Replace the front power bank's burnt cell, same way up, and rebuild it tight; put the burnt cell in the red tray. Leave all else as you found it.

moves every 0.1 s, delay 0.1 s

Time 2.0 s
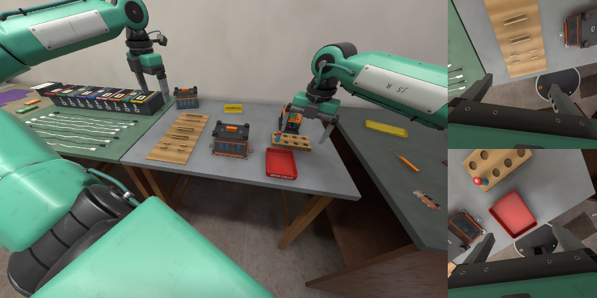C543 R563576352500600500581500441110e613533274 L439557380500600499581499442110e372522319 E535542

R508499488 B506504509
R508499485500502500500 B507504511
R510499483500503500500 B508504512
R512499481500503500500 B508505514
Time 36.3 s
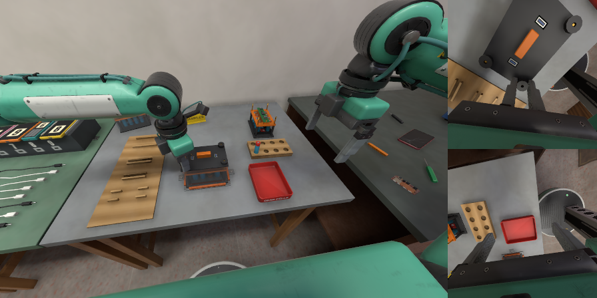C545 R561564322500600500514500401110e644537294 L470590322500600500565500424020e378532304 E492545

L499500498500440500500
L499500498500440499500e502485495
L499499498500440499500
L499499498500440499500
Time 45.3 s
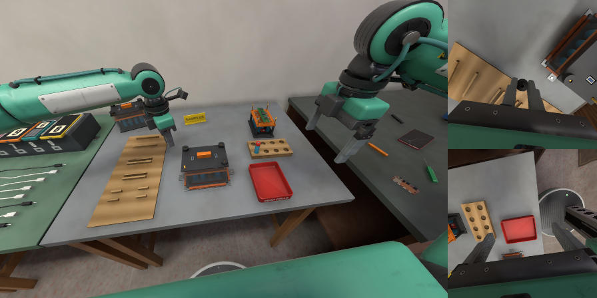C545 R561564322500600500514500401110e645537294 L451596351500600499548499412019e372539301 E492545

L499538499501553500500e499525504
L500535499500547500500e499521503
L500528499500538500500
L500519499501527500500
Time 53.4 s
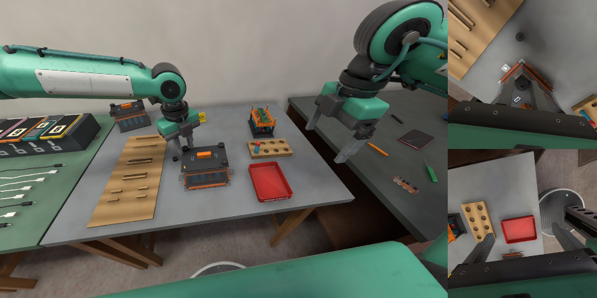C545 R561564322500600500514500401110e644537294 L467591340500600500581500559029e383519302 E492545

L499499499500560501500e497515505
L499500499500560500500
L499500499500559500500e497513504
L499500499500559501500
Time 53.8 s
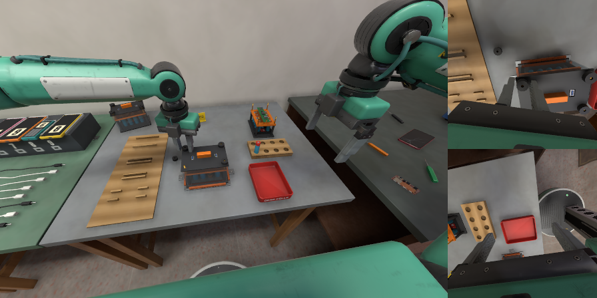C545 R561564322500600500514500401110e644537294 L467590340500600500596500473029e381525303 E492545

L500499498500559501500
L500499499500559500500e498514504
L499499499500560500500
L499499499500560500500e499511503
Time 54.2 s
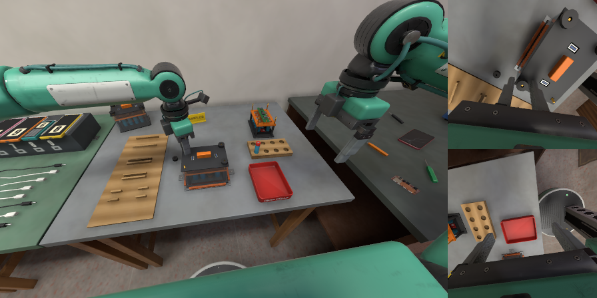C545 R561564322500600500514500401110e644537294 L467590340500600500539500408029e381531305 E492545

L499500499500559501500
L500499499501560500500
L500500499500560500500e499511503
L499499499500560500500
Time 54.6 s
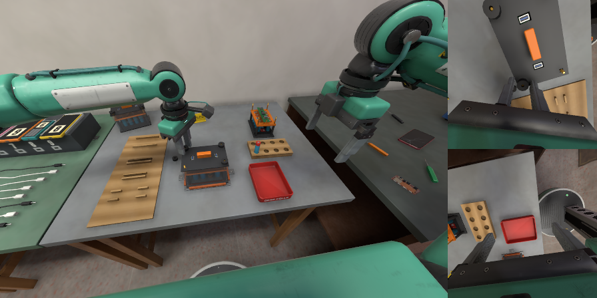C545 R561564322500600500514500401110e644537294 L467590340500600500453500412029e380536306 E492545

L499499499501560501500
L499500499501560500500e501511503
L499500498500560500500
L499499498500559500500e500509502
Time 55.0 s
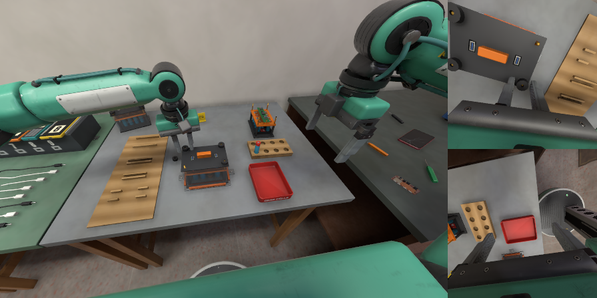C545 R561564322500600500514500401110e644537294 L467590340500600500401500483029e380540308 E492545

L500499499500559500500
L500499499500556501471e500507502
L499500499500535501500
L499499499500512500500
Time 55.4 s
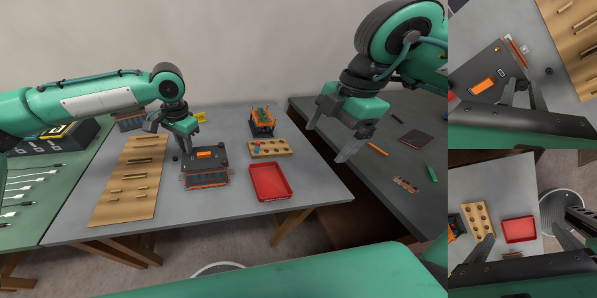C545 R561564322500600500514500401110e644537294 L467590340500600499423500564021e380544308 E492545

hold
L499499499501496500500
L499499499501475500500
L499499499500453499500e501494499
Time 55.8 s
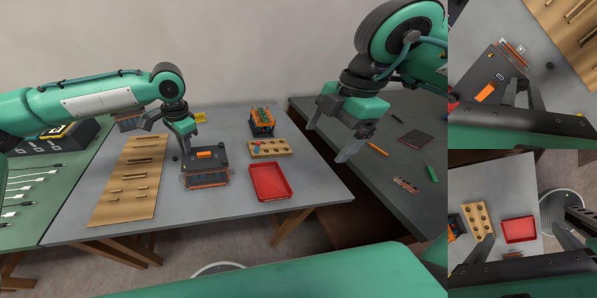C545 R561564322500600500514500401110e644537294 L467590340500600499430500572021e380544308 E492545

L499499499500442499500
L499499499500441500500e500490498
L499499499500440500500
L499499499500440500500
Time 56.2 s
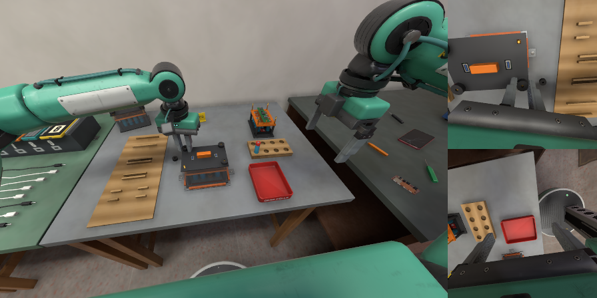C545 R561564322500600500514500401110e644537294 L467590340500600499400500500021e380541308 E492545

L499499499501440499500e500489497
L499499499501440499500
L499499499500441500500
L499499499500440499500e500490497
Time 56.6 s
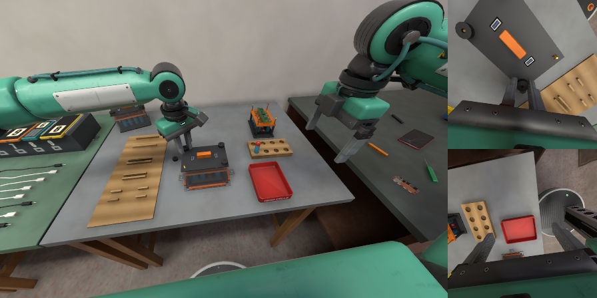C545 R561564322500600500514500401110e644537294 L467591340500600500438500422021e380537307 E492545

L499499499500440499500
L499499499500440500500e502487497
L499499499500441500500
L499499499500441500500
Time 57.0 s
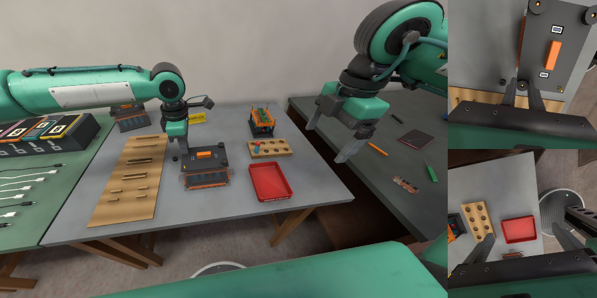C545 R561564322500600500514500401110e644537294 L467590340500600500523500403021e381532305 E492545

L499499499500441500500e503487497
L499499499500440500500
L499499499500440499500e503486496
L499499499501441499500
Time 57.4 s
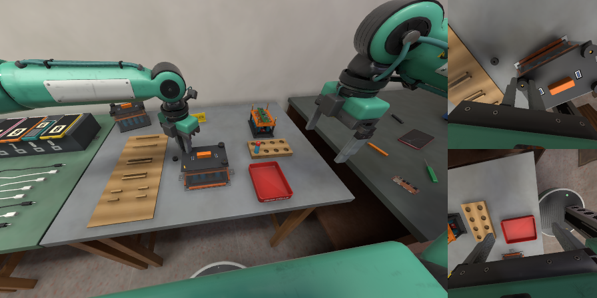C545 R561564322500600500514500401110e644537294 L467590340500600499590500457021e382526304 E492545

L500499499501441500500
L499499499500440499500e505486496
L500499499500440499500
L499499499500440500500e507484495
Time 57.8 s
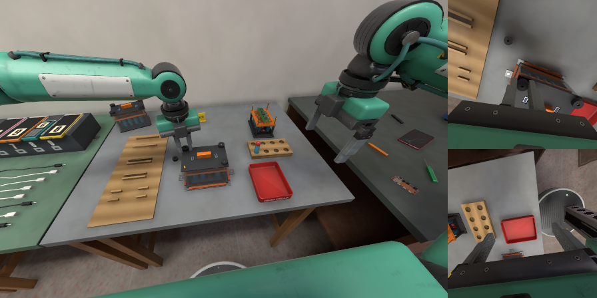C545 R561564322500600500514500401110e644537294 L467591340500600500590500544021e383520302 E492545

L499499499500440500500
L500499499500445500500e507484495
L499499499501465500500
hold
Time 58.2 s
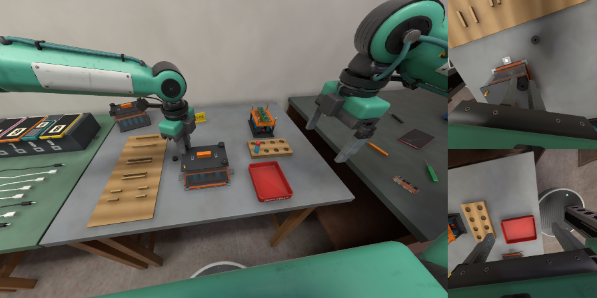C545 R561564322500600500514500401110e644537294 L467590340500600499524501597021e386512300 E492545

L499499499500498500500
hold
hold
L500499499500500500510
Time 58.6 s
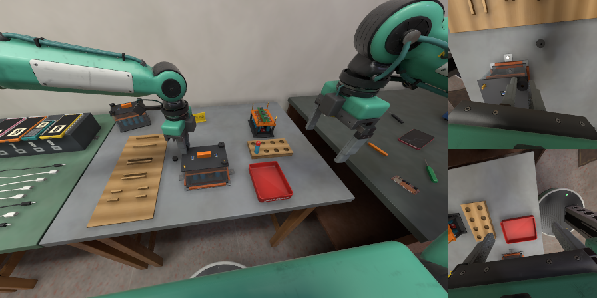C545 R561564322500600500514500401110e644537294 L467590340500600499513501599021e387511299 E492545

L500499499500500500508
L499499499500504500500
L499499499500525500500
L499499498500548500500e493515505
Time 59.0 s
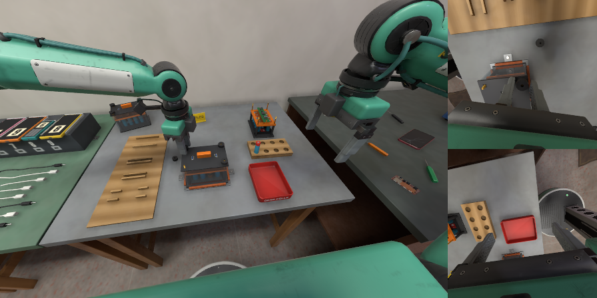C545 R561564322500600500514500401110e644537294 L467590340500600499520501598029e387512299 E492545

L499500499500558500500
L498500499500558500500e494517506
L499500499500560500500
L499499499500560500500e495516505
